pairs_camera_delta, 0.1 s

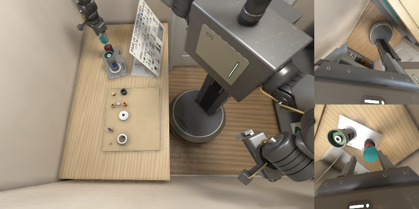R -335 -415 1040, 4 33 94, -81 -54 23, 64. L 292 156 539, 13 26 96, -42 -86 29, 110. Base. Camera 1045, -5 -33 -94

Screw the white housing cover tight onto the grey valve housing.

R: position x=+13 y=+45 z=-18 rotation rx=-0.1 ry=-1.7 rz=-6.0 grip=+9 | L: position x=+0 y=+1 z=+0 rotation rx=+0.0 ry=-0.1 rz=+0.0 | base forward=+0 left=+0 turn_left=+0.0
